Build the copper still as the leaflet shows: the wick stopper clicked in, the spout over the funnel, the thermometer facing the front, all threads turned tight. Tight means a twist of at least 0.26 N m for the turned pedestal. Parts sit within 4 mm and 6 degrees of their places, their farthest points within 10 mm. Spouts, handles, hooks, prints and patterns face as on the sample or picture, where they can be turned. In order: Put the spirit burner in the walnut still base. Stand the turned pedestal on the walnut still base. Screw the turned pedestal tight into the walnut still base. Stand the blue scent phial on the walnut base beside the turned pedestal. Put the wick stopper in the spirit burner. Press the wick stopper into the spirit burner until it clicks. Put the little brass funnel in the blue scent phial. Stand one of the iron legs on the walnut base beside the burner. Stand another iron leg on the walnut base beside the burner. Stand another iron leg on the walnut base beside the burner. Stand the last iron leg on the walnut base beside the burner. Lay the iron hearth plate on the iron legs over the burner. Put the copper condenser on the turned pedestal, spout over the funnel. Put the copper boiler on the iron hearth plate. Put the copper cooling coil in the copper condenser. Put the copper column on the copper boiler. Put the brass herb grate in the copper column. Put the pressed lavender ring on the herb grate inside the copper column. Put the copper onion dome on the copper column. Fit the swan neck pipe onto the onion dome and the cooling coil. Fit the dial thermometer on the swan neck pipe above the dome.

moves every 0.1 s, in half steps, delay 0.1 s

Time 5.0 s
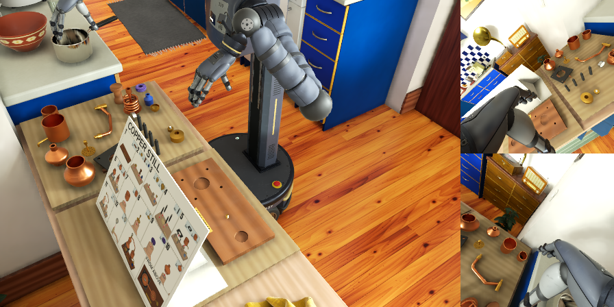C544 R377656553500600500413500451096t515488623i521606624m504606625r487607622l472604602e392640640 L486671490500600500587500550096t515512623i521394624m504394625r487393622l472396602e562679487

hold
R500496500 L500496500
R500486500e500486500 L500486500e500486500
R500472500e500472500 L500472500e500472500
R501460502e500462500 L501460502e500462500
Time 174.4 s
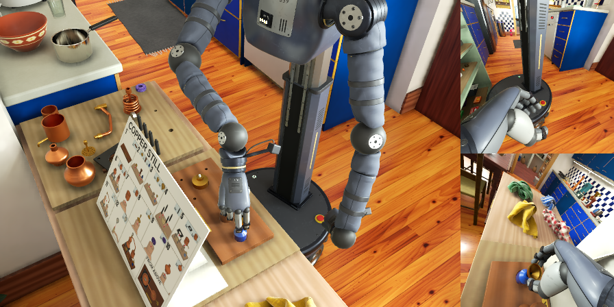C544 R508714410503600498504498400028t515524624i524566626m506567625r490543556l478542551e468654506 L602793465554579529548499413037t515479624i521428626m504427625r487427621l472425609e597689463

R501506502
R501510502
R500512500
R500510500
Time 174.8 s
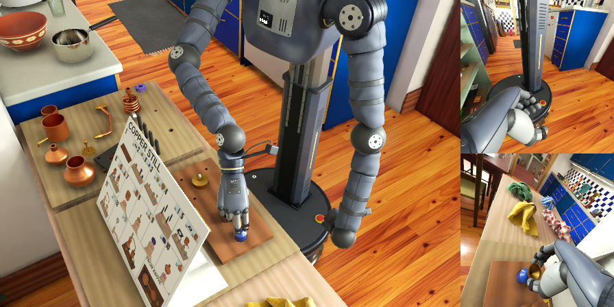C544 R508716410504600497504496400028t515524624i524566626m506567625r490543556l478542551e467655507 L602793465554579529548499413037t515479624i521428626m504427625r487427621l472425609e597689463

R500510500
R500508500
R500504500
hold
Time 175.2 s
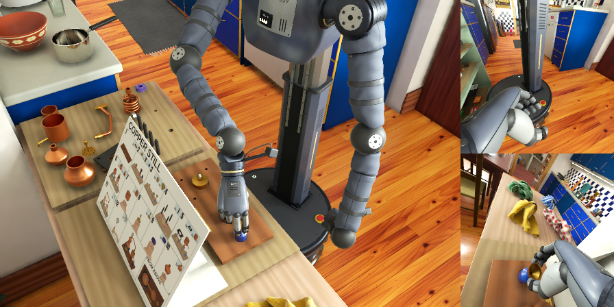C544 R508718410504600496504496400028t515524624i524566626m506567625r490543556l478542551e468656507 L602793465554579529548499413037t515479624i521428626m504427625r487427621l472425609e597689463

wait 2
Rt500506499i499497499m500498499
Rt500501500i500500501m500499500
Rt500498500i500502500m500501500
Rt500497500i500502500m500503500
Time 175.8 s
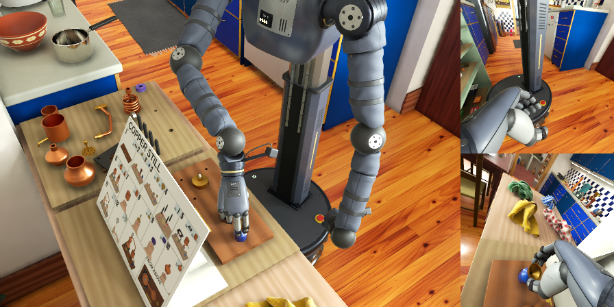C544 R508718410504600496504496400029t515523624i524567626m506568625r490543556l478542551e468656507 L602793465554579529548499413037t515479624i521428626m504427625r487427621l472425609e597689463

Rt500496500i500504499m500504500
Rt500493500i500511499m500508500r500499502l500499501
Ri500511500m500508501r500497503l501498505
Ri500507500m500506500r500499505l500499503
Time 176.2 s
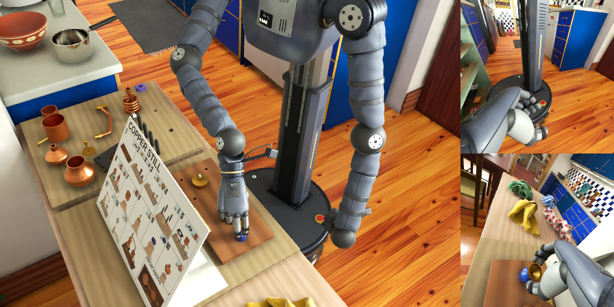C544 R508719410504600497504496400042t515517624i524575625m506574625r490542557l478541552e469656507 L602793465554579529548499413037t515479624i521428626m504427625r487427621l472425609e597689463

Rm500503500r500499503l501499505
Rr500500502l500499504
Rr500500502
Rr500500502l500499502
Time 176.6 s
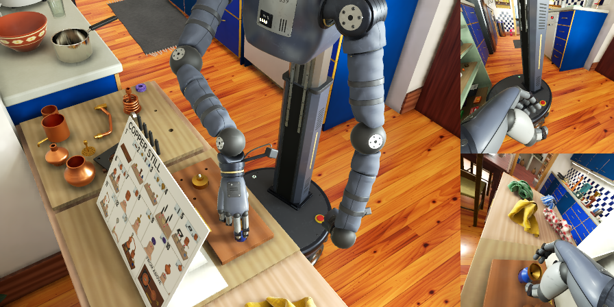C544 R508718410504600497504496400049t515515624i524579625m506579625r490541561l478539557e469656507 L602793465554579529548499413037t515479624i521428626m504427625r487427621l472425609e597689463

R499488503r500500502
R499466503r500500502l501500501e482482497
R489450516r500500502
R475448543r500500502
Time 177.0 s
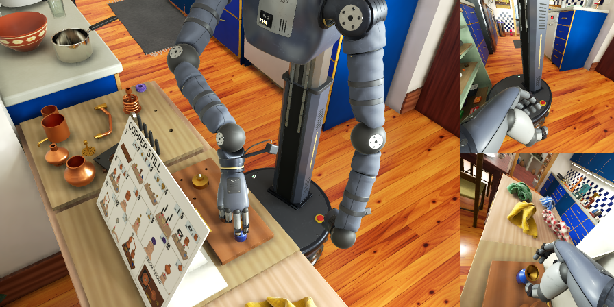C544 R507714411504600496504496400049t515515624i524579625m506579625r490541564l479539559e467655507 L602793465554579529548499413037t515479624i521428626m504427625r487427621l472425609e597689463

R459456567502502499500
R444468582503502501500
R437478589e416494569
R435488590e420492576
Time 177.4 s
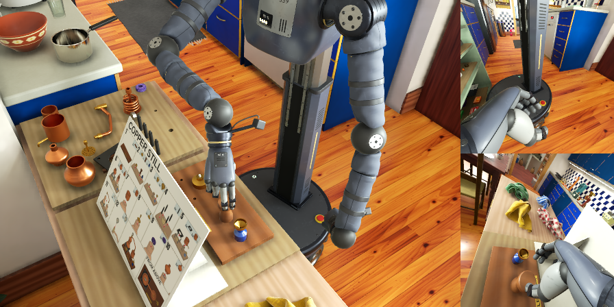C544 R498705426503600497503497400049t515514624i524579625m506579625r490541565l479539559e451653516 L602793465555579529548499413037t515479624i521428626m504427625r487427621l472425609e597689463

R434494589503500501500
R432500590503502501500
R432504590503502501500
R430506589e448486592
